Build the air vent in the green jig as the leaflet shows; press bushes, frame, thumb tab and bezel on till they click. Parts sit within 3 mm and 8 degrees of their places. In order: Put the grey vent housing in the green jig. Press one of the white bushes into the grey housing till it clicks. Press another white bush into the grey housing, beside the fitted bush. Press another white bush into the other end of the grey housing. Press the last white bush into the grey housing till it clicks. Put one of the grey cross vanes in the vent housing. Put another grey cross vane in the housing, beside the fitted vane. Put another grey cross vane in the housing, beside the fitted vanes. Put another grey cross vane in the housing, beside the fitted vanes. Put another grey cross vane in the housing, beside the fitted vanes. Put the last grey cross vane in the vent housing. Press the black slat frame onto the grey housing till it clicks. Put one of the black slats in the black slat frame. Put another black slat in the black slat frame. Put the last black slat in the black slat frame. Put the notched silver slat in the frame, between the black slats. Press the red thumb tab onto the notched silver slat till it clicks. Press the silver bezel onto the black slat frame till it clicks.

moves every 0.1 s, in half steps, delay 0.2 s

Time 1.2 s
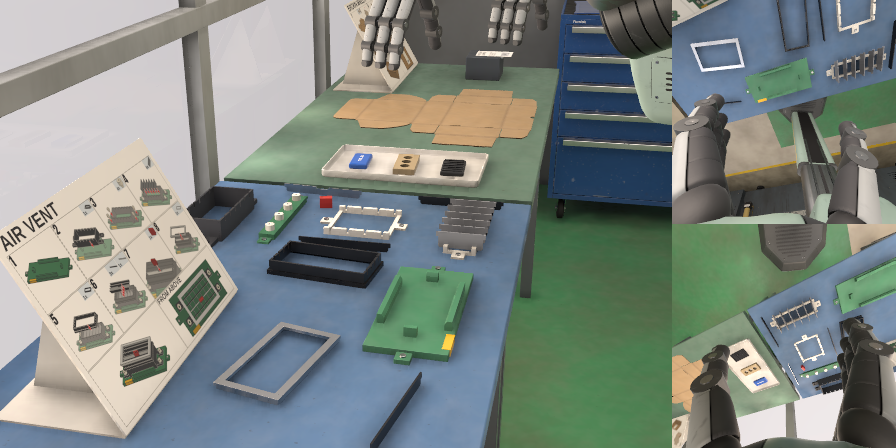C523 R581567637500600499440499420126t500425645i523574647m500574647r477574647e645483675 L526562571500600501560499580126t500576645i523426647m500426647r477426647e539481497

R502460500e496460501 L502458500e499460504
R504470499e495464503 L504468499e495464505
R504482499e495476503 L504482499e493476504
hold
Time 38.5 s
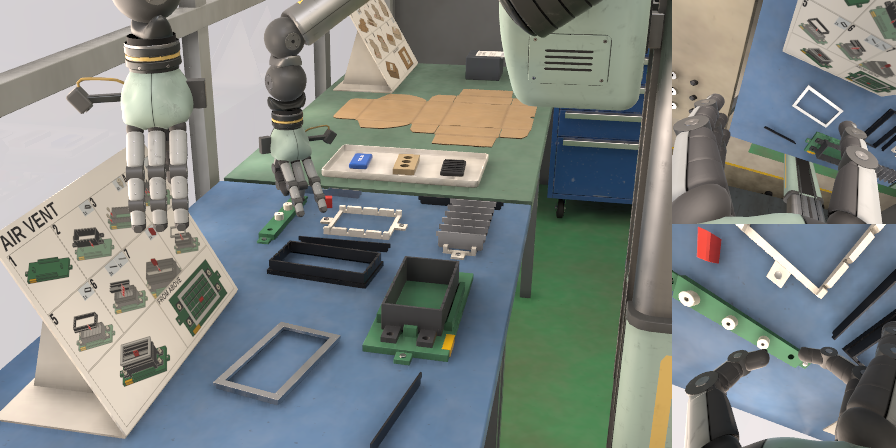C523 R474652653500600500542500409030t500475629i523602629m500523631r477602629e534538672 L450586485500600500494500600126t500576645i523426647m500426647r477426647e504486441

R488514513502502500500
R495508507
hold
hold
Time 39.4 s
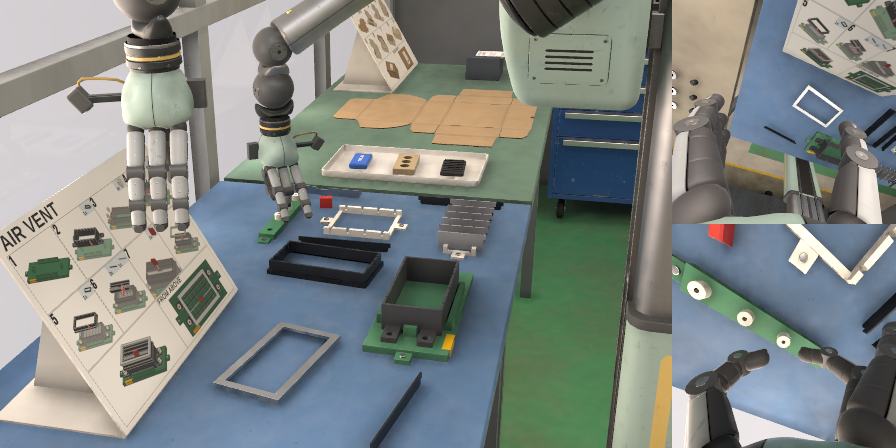C523 R469657657500600501539501408030t500475629i523602629m500523631r477602629e530542667 L450586485500600500494500600126t500576645i523426647m500426647r477426647e504486441

R504520501
R502514502
hold
hold
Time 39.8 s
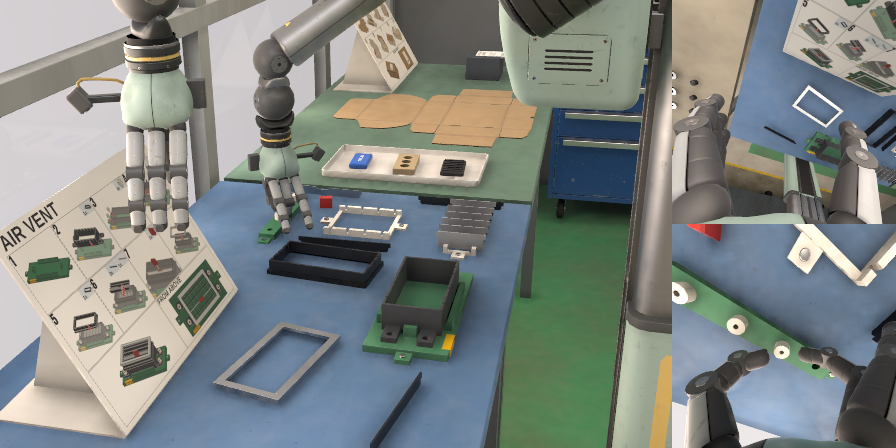C523 R469662657500600501539501408030t500475629i523602629m500523631r477602629e529545665 L450586485500600500494500600126t500576645i523426647m500426647r477426647e504486441

hold
Rt500503500m500496500
Rt500505500m500495500
Rm500495500
Rt500504500m500495500
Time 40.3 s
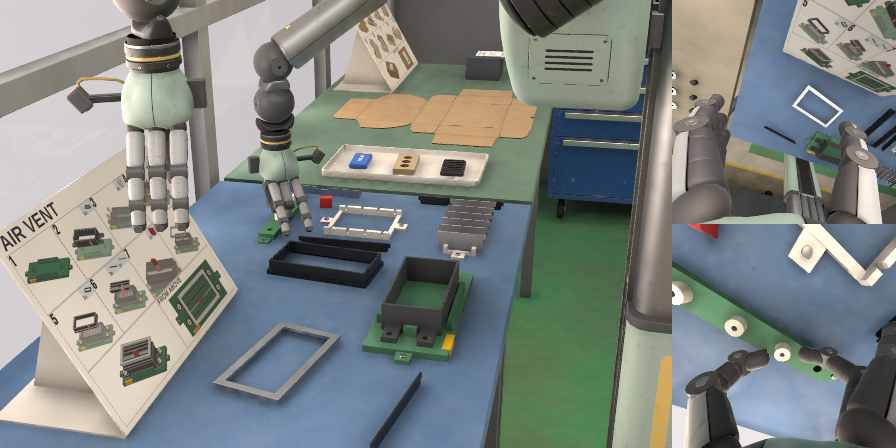C523 R469663657500600501539501408029t500476629i523602629m500522631r477602629e529546665 L450586485500600500494500600126t500576645i523426647m500426647r477426647e504486441

Rt500503500m500495500
Rt500503500m500495500
Rt500503500m500495500
Rt500504500m500495500
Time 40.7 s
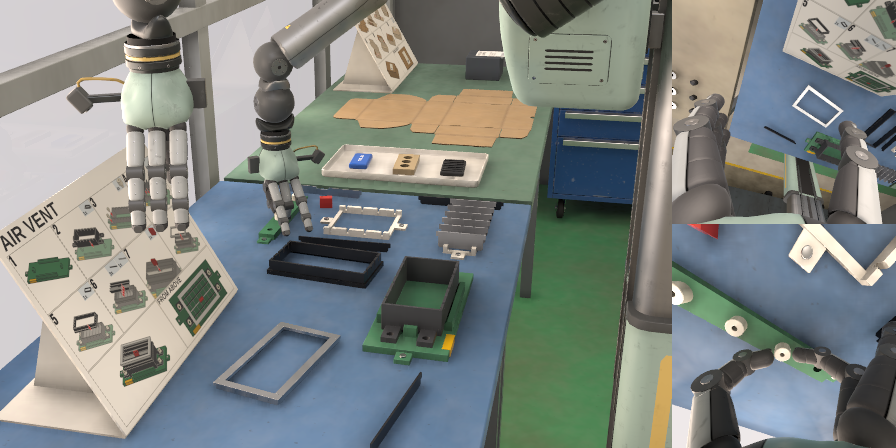C523 R469663657500600501539501408018t500480629i523602629m500516631r477602629e529546665 L450586485500600500494500600126t500576645i523426647m500426647r477426647e504486441

Rt500506496i500498502m500489493r500498502
Rt500513491i500494505m500478484r500494505
Rt500519486m500471475r500494505
Rt500518487i500494505m500472477r500494505
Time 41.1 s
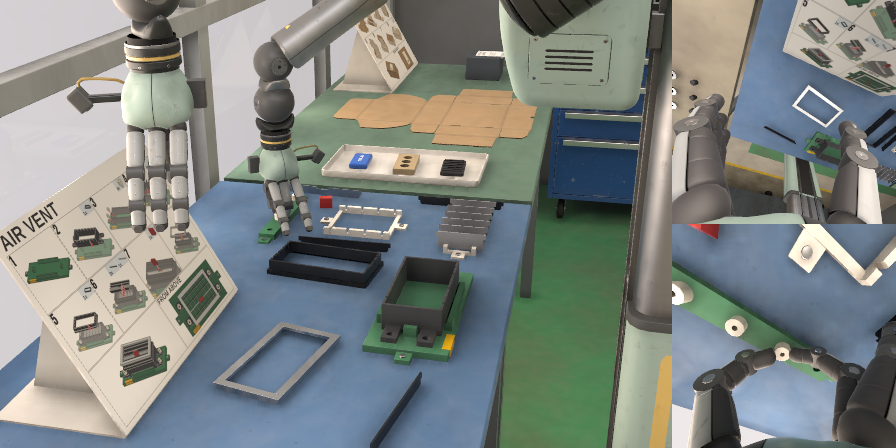C523 R469663657500600501539501408012t500482630i523602629m500512631r477602629e529546665 L450586485500600500494500600126t500576645i523426647m500426647r477426647e504486441

Rt500520487i500494505m500470476r500494505
Ri500493505r500493505
R502492500i500493505r500493505
R502480500t500520486i500494504m500469475r500494504
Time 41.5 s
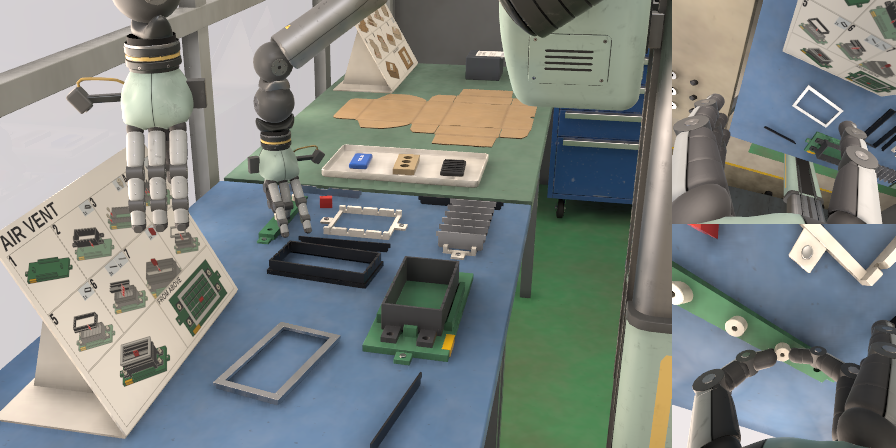C523 R469663657500600501539501408011t500483629i523595635m500513631r477595635e529546665 L450586485500600500494500600126t500576645i523426647m500426647r477426647e504486441

R509468494500498502500i500494504r500494503
R519462486500492502500e506468517
R535464472500482500500m500469474r500497502e512466520
R551466451500472498500r500495503
